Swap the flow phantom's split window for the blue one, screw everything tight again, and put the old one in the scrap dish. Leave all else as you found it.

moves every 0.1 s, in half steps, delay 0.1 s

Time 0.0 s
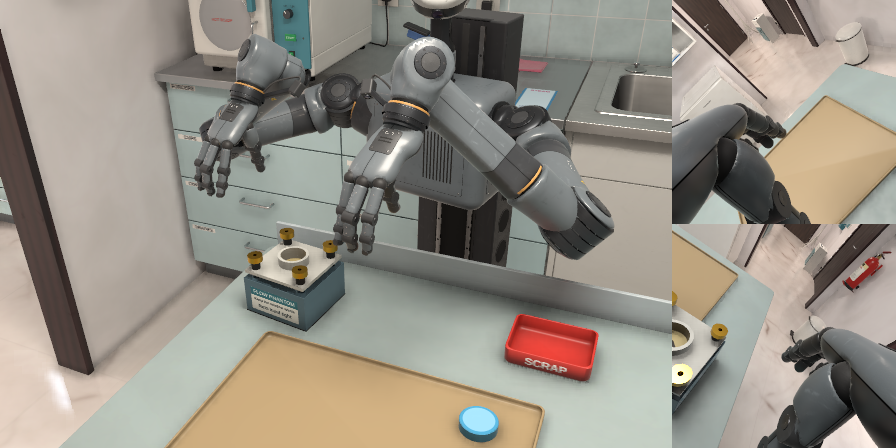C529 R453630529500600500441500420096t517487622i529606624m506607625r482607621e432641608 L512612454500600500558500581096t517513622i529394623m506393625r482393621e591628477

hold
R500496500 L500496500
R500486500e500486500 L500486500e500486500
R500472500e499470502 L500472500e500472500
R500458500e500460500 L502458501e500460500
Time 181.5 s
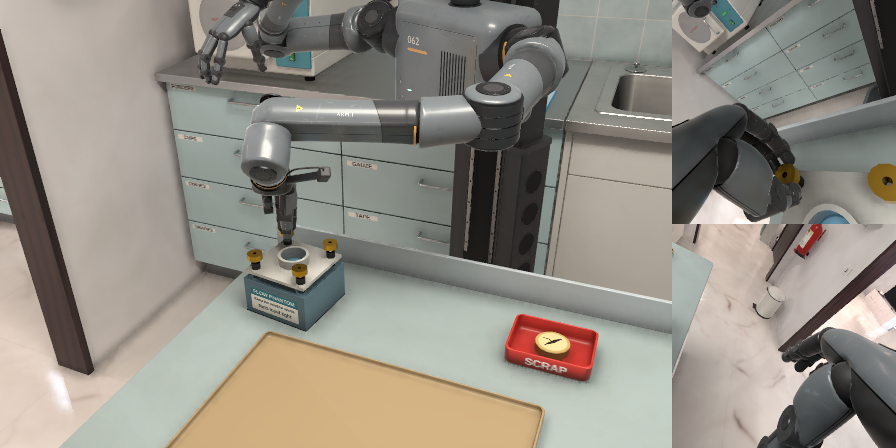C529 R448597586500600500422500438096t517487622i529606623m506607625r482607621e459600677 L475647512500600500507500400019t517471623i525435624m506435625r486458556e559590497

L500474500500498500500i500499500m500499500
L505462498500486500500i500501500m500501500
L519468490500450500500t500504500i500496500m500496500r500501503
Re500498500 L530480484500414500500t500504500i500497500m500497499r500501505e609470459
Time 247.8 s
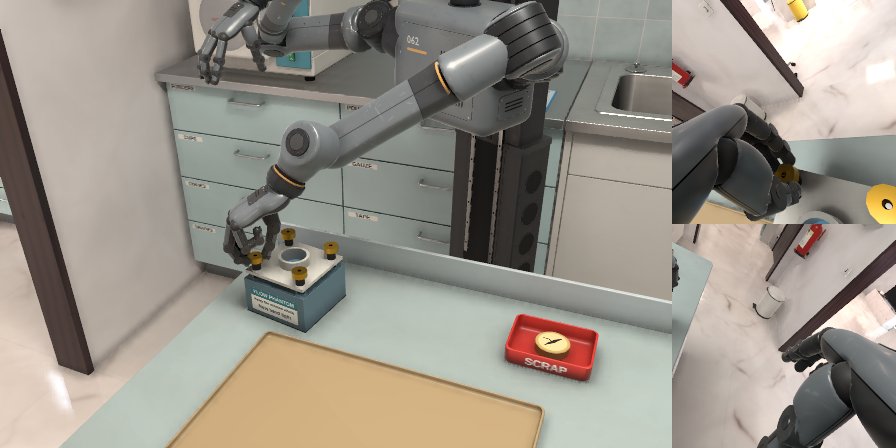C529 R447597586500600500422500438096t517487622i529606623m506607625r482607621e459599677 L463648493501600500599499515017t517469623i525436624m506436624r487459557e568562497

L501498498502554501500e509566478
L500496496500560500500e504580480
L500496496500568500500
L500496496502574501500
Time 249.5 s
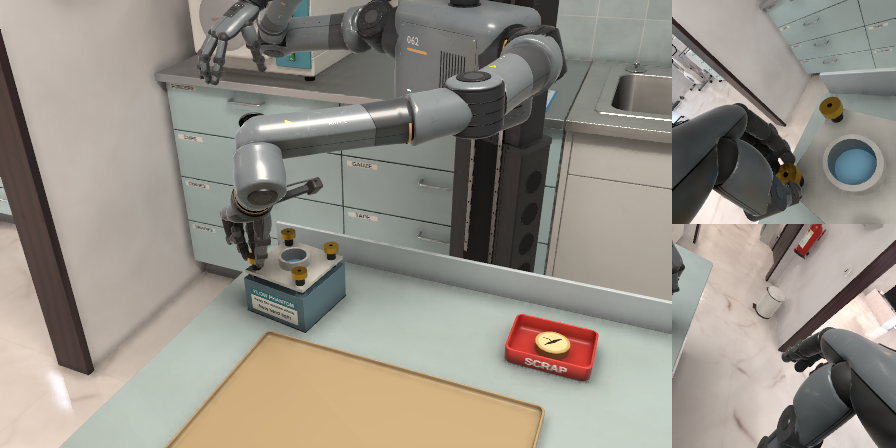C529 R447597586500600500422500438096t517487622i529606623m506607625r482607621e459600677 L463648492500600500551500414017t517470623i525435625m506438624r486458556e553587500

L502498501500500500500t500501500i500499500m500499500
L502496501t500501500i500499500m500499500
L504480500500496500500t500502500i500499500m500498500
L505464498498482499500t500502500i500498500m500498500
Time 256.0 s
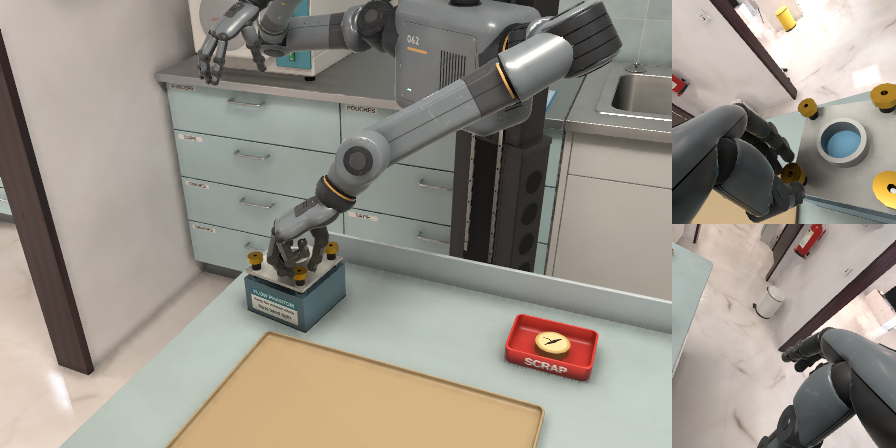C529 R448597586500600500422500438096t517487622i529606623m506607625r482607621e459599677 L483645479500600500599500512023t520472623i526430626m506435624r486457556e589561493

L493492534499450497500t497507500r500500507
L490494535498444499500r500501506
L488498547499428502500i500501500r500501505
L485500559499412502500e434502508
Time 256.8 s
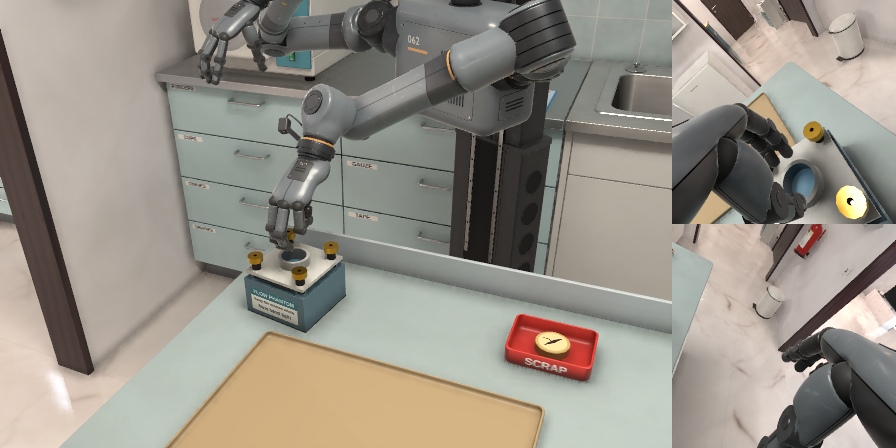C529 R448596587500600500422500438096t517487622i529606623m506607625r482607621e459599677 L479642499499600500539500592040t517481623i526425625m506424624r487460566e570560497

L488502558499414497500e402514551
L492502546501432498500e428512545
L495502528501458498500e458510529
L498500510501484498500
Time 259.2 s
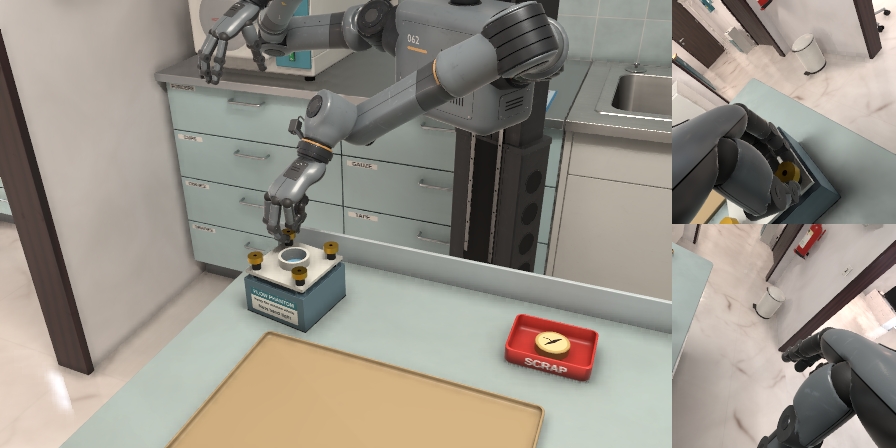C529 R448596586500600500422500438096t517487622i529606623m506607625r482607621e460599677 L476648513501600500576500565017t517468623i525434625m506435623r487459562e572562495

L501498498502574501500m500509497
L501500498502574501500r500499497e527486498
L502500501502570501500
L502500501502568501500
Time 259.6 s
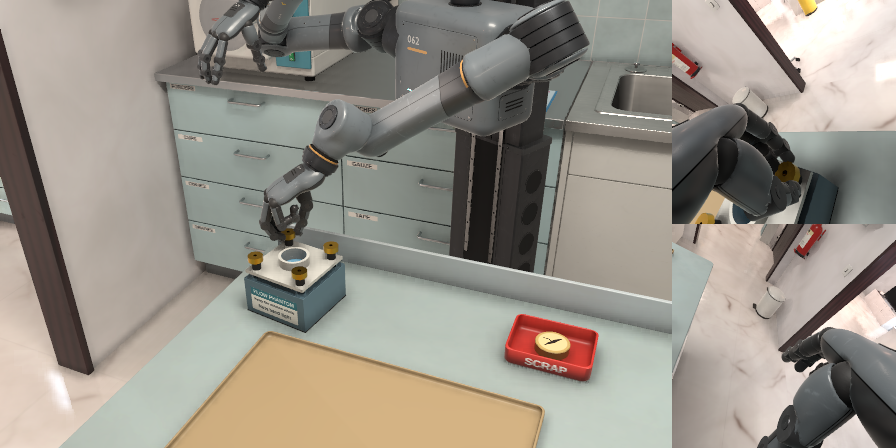C529 R448596586500600500422500438096t517487622i529606623m506607625r482607621e460599677 L476648512500600500598500522017t517468623i525434625m506436623r487459559e578560494

L501500498500558500500r500499498e478458523
L499500497500548500500e482484512
L500500500500542500500
L499500502500546500500e513560473
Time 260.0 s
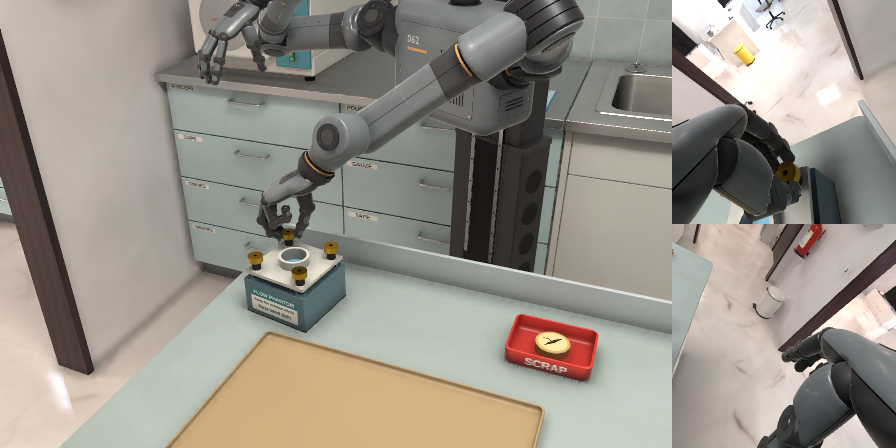C529 R448597587500600500422500438096t517487622i529606623m506607625r482607621e460599677 L476648512500600500598500478017t518468623i525434625m506436624r486458557e575554498

L498500499500556500500e513588467
L500498500500568500500
L500498500500572500500
L499498502501576498500
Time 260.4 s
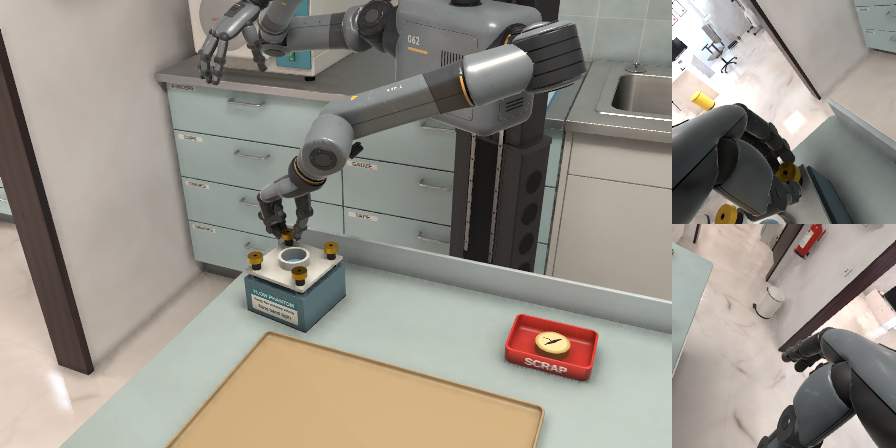C529 R448596586500600500422500438096t517487622i529606623m506607625r482607621e460599677 L476648512499600500581500442017t518469623i525434625m506436624r486457556e577569492

L499498502501576498500e449546510
L499498502500576500500
L499498502500576500500e430526524
L499498502501568498500
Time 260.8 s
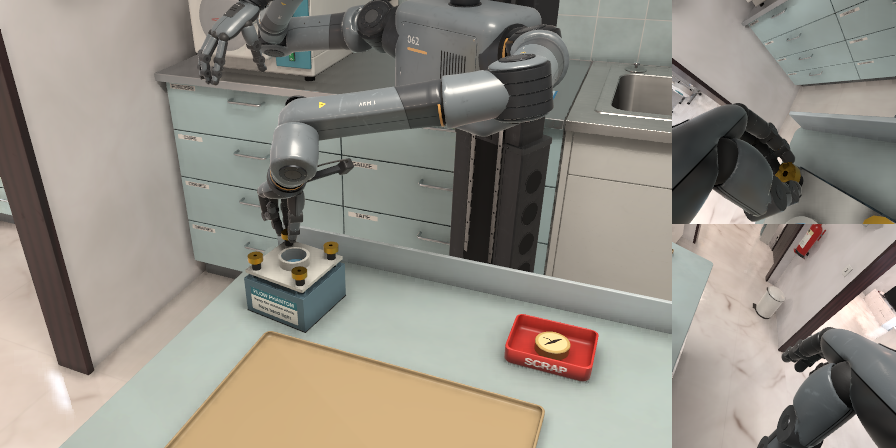C529 R448597586500600500422500438096t517487622i529606623m506607625r482607621e460599677 L476648511499600500531500405017t518469623i525434625m506436624r486457556e563581495

L499498502501542498500
hold
hold
L502498501498500499500
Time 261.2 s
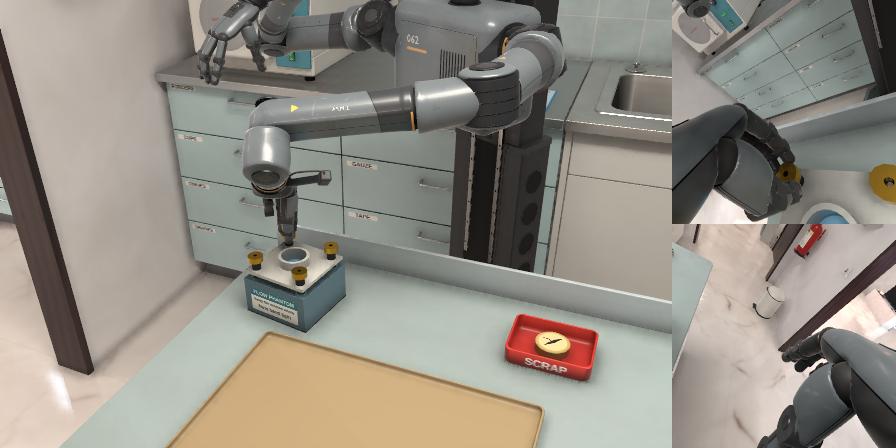C529 R447597586500600500422500438096t517487622i529606623m506607625r482607621e460599677 L475648511500600501506501400017t518469623i525434625m506437623r486457556e558583497

Lt501484495i499510497m500505498
L502498501498498499500t500495499i500503500m500502500
L502498501498486499500t500501500i500499500m500499500
L502498501498452499500t500501500i500499500m500499500
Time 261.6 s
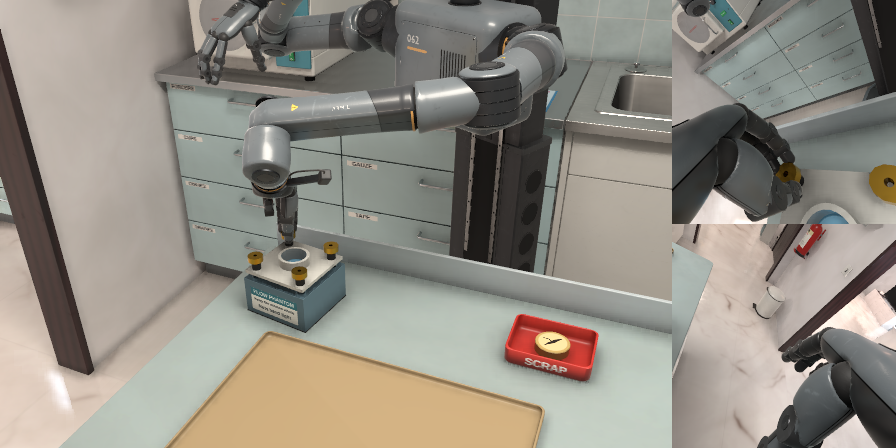C529 R447597586500600500422500438096t517487622i529606623m506607625r482607621e460599677 L475648511500600500508500400019t518470623i525434625m506436624r486457556e559582497

L502500501500420500500t500501500i500498500m500498500e569470472
L504500501500404500500t500501500i500497500m500497500
L506498502500402500500t500506500i501494500m500493500r500501502
L503498503500414500500t500508500i501494500m500491500r500501505e551440497
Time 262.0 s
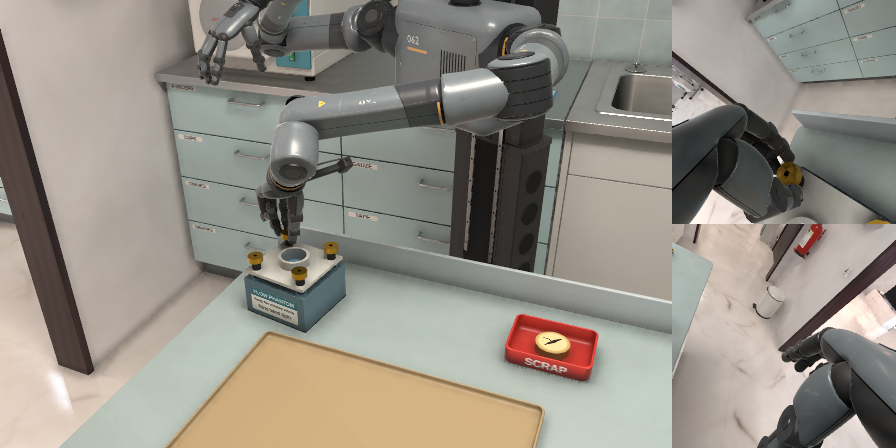C529 R448596586500600500422500438096t517487622i529606623m506607625r482607621e460599677 L476648511501600499562499422024t518472623i526431625m506433624r486458556e574574492

L501500503500430500500m500494500r500502508
L500502500499438502500t499504500
L500502500499442502500r500501505e501436520
L502498501500448500500r500500503e500454515
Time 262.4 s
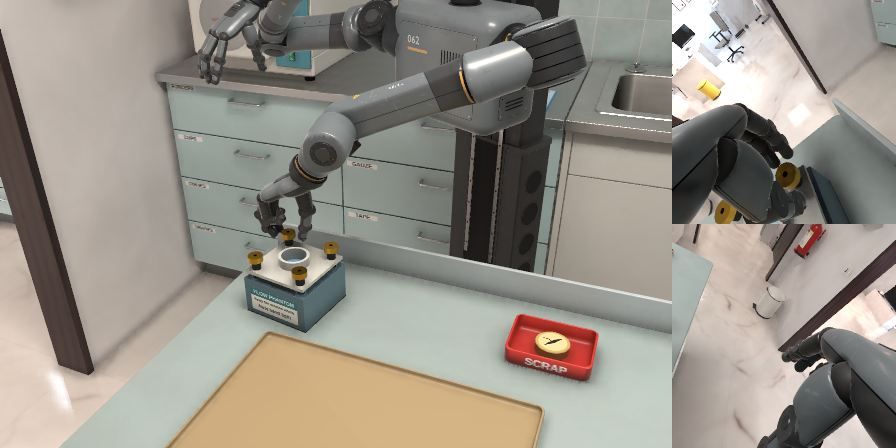C529 R448597587500600500422500438096t517487622i529606623m506607625r482607621e460599677 L476648512501600500593499464038t517480623i526426625m506426624r487460564e577561494

L503498503500450500500m500500501e512498498
L501502503500450500500e522538483
L499502502500434500500e520568476
L498500499499414502500
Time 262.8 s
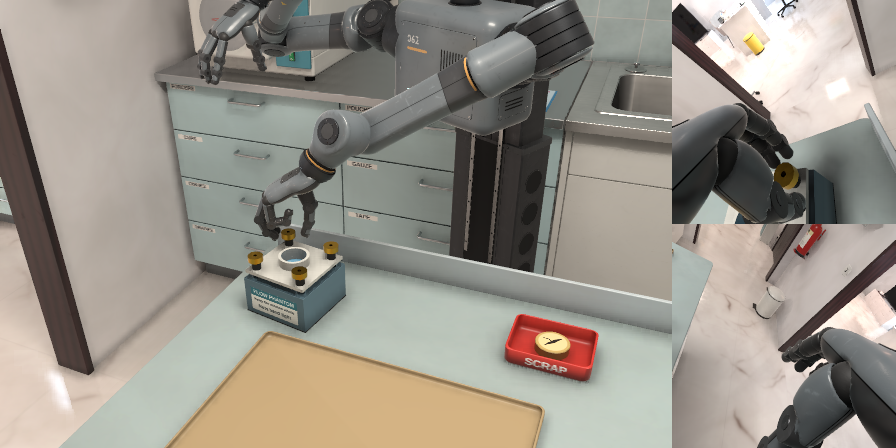C529 R448596587500600500422500438096t517487622i529606623m506607625r482607621e460599677 L476648513501600500600499496038t517481623i526426625m506426625r487460566e579562493

L496496499499430504500
L497496503499468502500
hold
hold
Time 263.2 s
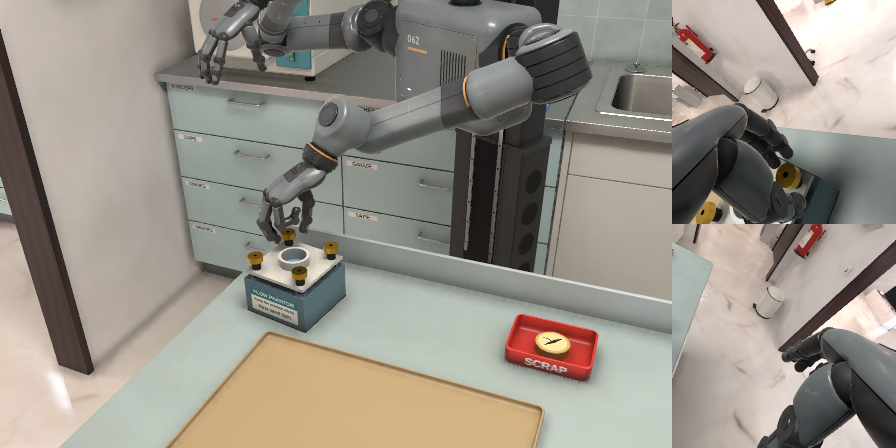C529 R448596587500600500422500438096t517487622i529606623m506607625r482607621e460599677 L476648513500600500592500540038t517481623i526426625m506426625r487460566e579570491

L501500498500502500500i500502500m500502500
L501500498500504500500t500494501i499508500m500508500
L500500500500506500500t500488501i499512500m500511500
L500500500500510500500t500489500i499506500m500506500
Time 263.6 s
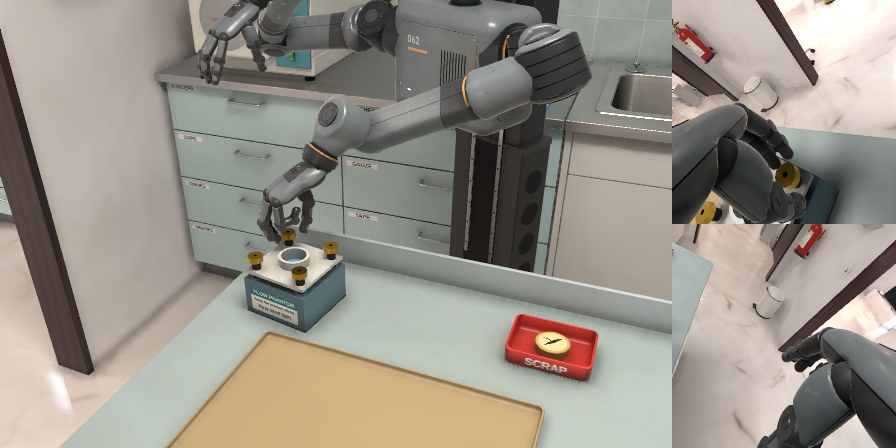C529 R448596586500600500422500438096t517487622i529606623m506607625r482607621e460599677 L476648512500600500592500539035t517480623i526428625m506428625r487460566e579570491

L501500498500532500500t500494499i499505499m500505499
L503502499500558500500t501496498i500504498
L503502499500570500500t501487496i499509498m500508497r500500498
L503500499500570500500t502478492i499514496m500512495r500500497e490456513
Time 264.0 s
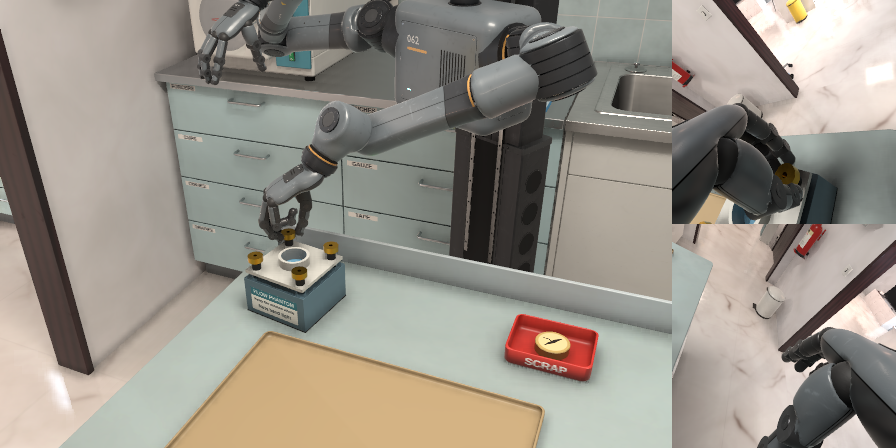C529 R448596586500600500422500438096t517487622i529606623m506607625r482607621e460599677 L476648512500600500600500509020t517471623i525435625m506435625r487460566e581568491

L503500497500564500500t501475491i499515495m500513494
L501500498500558500500i499515495r500500497e488500502
L501498498500558500500t501477492m500512495r500500497e494546489
L501498498502566501500t501476491
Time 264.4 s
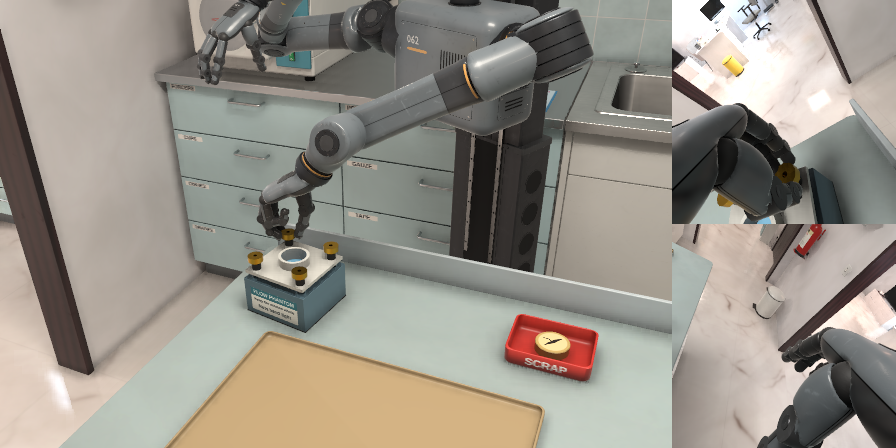C529 R447597587500600500422500438096t517487622i529606623m506607625r482607621e460599677 L476648512500600499595500468018t518470623i525436625m506437624r487460563e579564493

L501498498502572501500r500500497
L500498500502574501500
L500498500500572500500
L500498500501572498500t500477492i499516495m500510496r500499498e442530516
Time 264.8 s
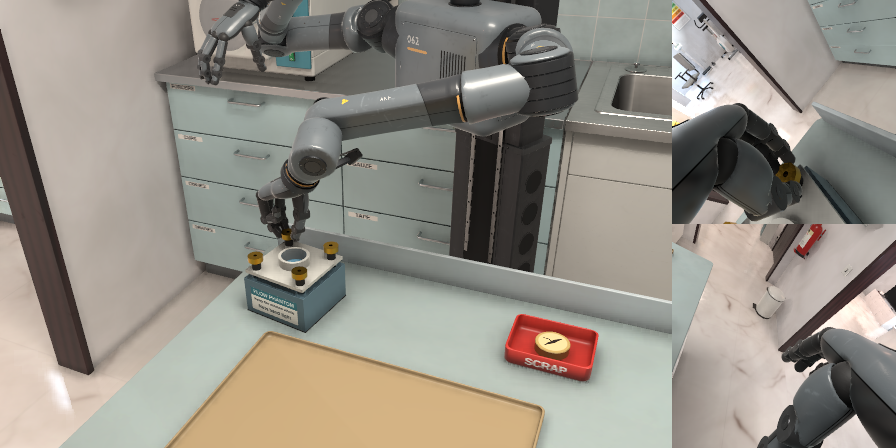C529 R448597586500600500422500438096t517487622i529606623m506607625r482607621e460599677 L476648512499600500567500426017t518469623i525435625m506438624r487459560e575577491

L500498500501574498500
L500496500500574500500
L502498501500558500500t498479492m500508496r500499498
L502498501500530500500t497480493m500507497
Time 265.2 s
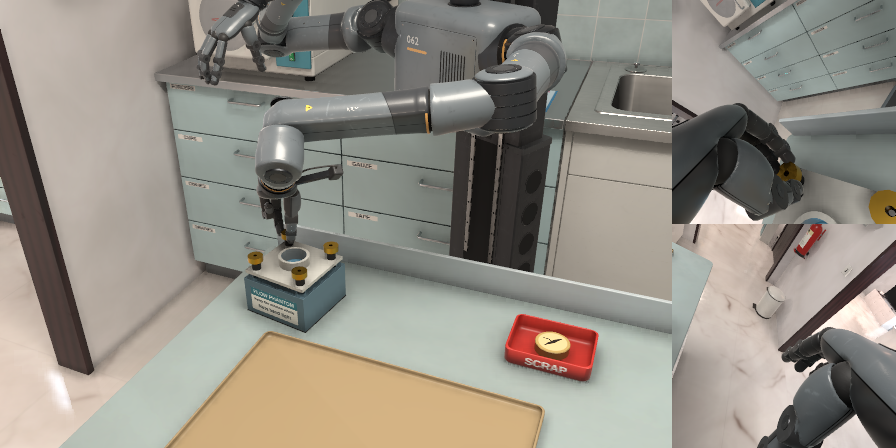C529 R447597586500600500422500438096t517487622i529606623m506607625r482607621e459599677 L475648511500600501520501402016t520469623i525435625m506438624r487459558e562584495

L504498501500490500500t496481493i499515495r500499499
L504498501
Lt496480493
hold
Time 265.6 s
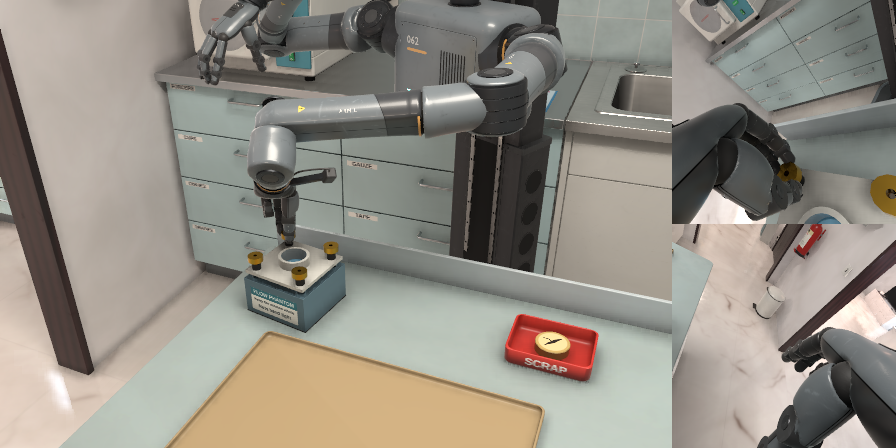C529 R448596586500600500422500438096t517487622i529606623m506607625r482607621e459599677 L475648511500600501515501401016t519469623i525435625m506438624r486458556e561585496

hold
L502498501497498501500t498487496i499510497m500505498
Lt499497499i500502499m500501499
Lt500501500i500499500m500499500
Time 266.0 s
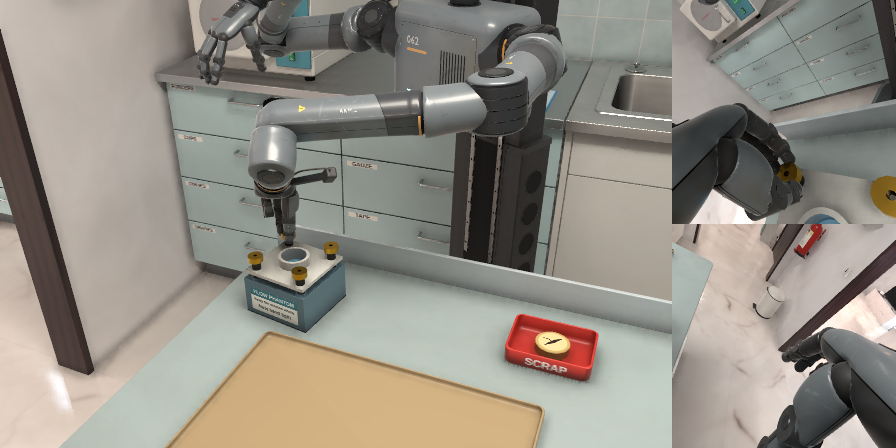C529 R447597586500600500422500438096t517487622i529606623m506607625r482607621e459599677 L475648511500600500516500401016t518469623i525435625m506438624r486457557e561584496

L502496501500504500500
L504480501500502500500i500499500m500499500
L510462497500494500500
L530450488500464500500t500504500i500496500m500495500e561460477
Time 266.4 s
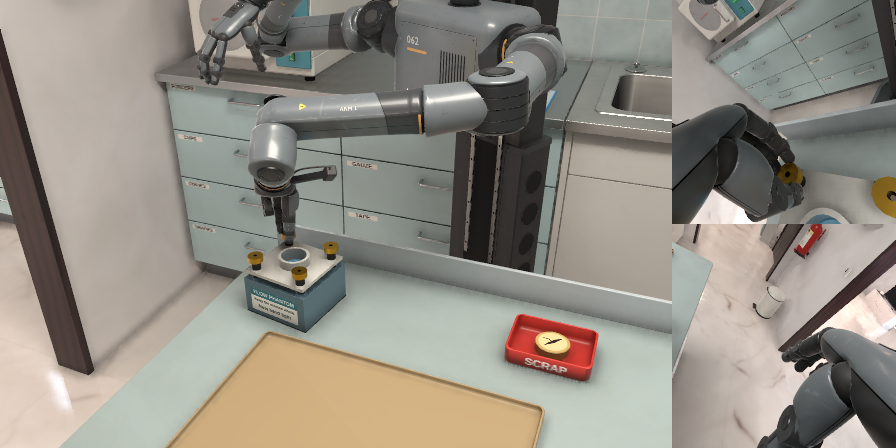C529 R447597586500600500422500438096t517487622i529606623m506607625r482607621e459599677 L475647512500600500516500401021t519472623i525433625m506436624r486457557e561584495

L551450479500432500500t499503500i500498500m500496500r500501505e609444468
L568454471500412500500t499509500i501494500m500491500
L575458469500402500500t499503500i500499500m500497500r500501505
L575462469500400500500t499507500i501494499m500493500r500501505
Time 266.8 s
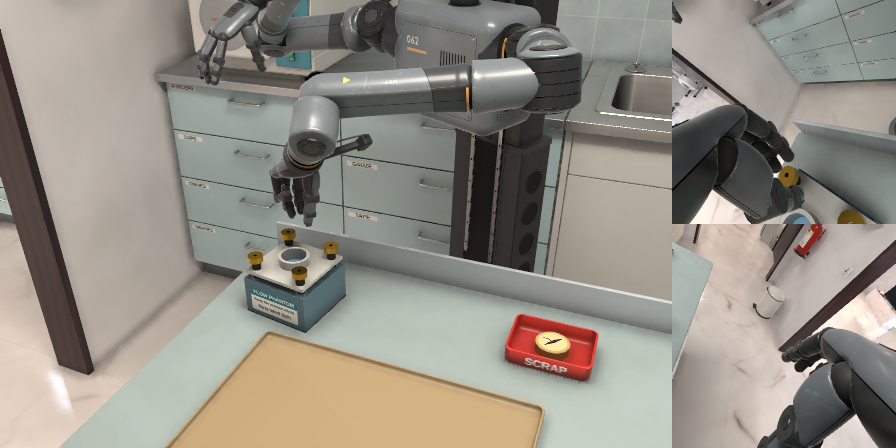C529 R447597586500600500422500438096t517487622i529606623m506607625r482607621e460599677 L485636507500600499556499417028t518475623i526430625m506431624r487458560e582573490

L569462473500404500500t499502500i500499499m500498500r500501505
L562466479502414501500t499508500i501493500m500493500
L552470482502424501500t500503500i500498500m500498500
L541478484502438501500t500508500i501493500m500493500r500500501
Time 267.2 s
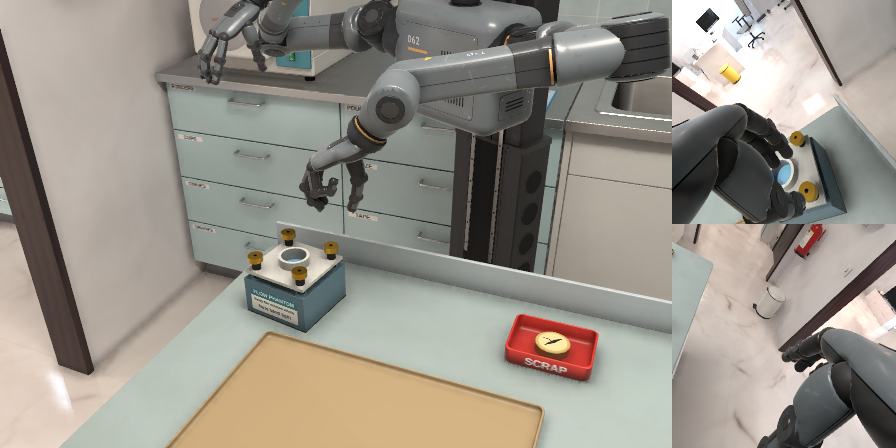C529 R448596587500600500422500438096t517487622i529606623m506607625r482607621e459599677 L502628501499600499598500481041t517482623i526424625m506424624r487460566e615564495

L531484487501454498500t500511500i501490500m500489500
L518492492501474498500t500515500i501485500m500484500
Lt500518500i502483500m500482500
Lt500518499i501485500m500482500
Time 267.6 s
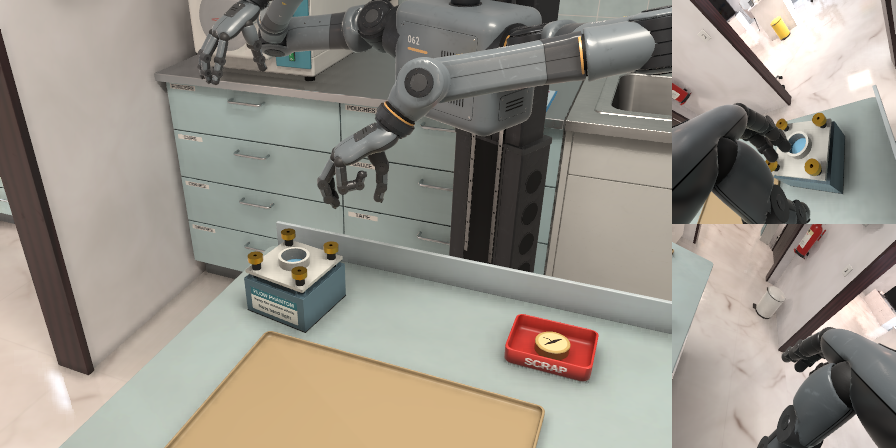C529 R448596586500600500422500438096t517487622i529606623m506607625r482607621e459599677 L507624499499600500600501509062t517492623i527414625m506414624r487460567e620564498

L498500499t500515498i501488500m500485500
hold
Li501495499
hold
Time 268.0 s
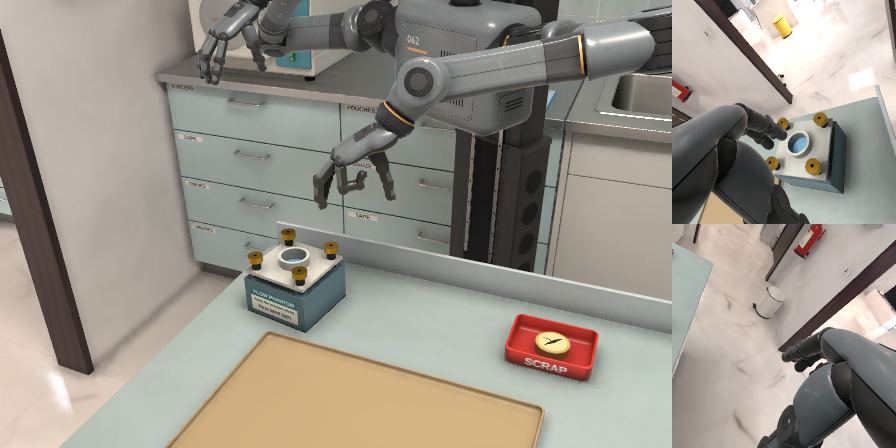C529 R448596586500600500422500438096t517487622i529606623m506607625r482607621e460599677 L507625499500600500600500509096t517511622i529397624m506394625r487460567e620564498

hold
hold
hold
hold
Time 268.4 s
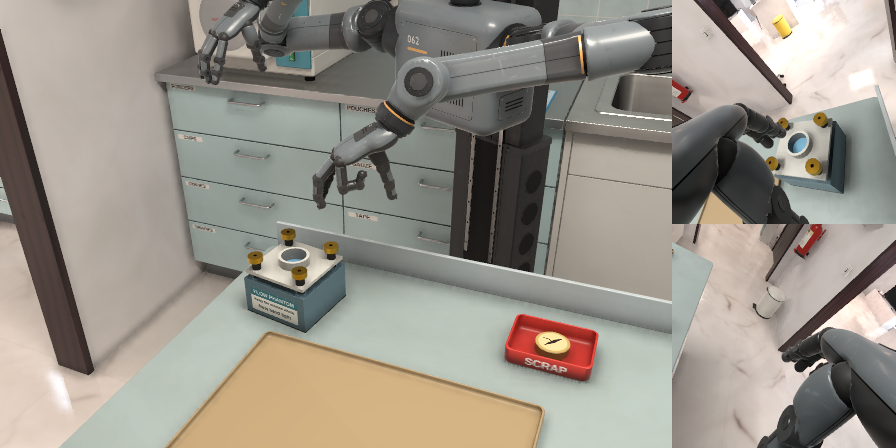C529 R448596587500600500422500438096t517487622i529606623m506607625r482607621e460599677 L507624499500600500600500509096t517512622i529394623m506393625r487460567e620564498

hold
hold
hold
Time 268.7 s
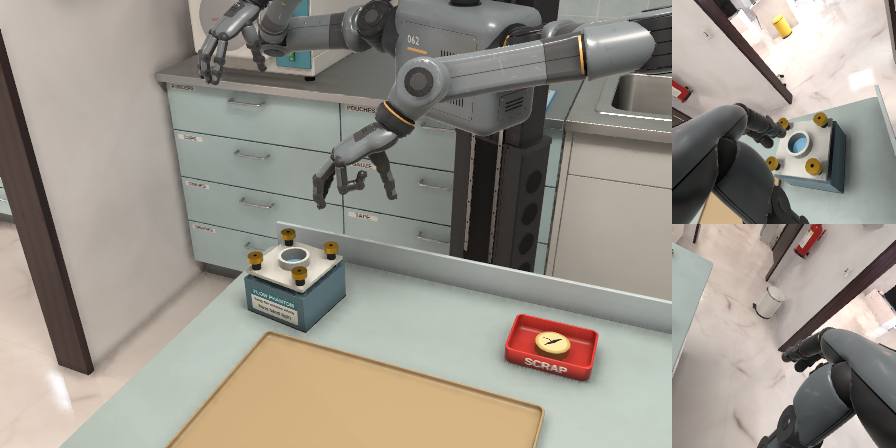C529 R448596587500600500422500438096t517487622i529606623m506607625r482607621e460599677 L507624499500600500600500509096t517512622i529394623m506393625r487460567e620564498

hold
hold
hold
hold
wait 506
done
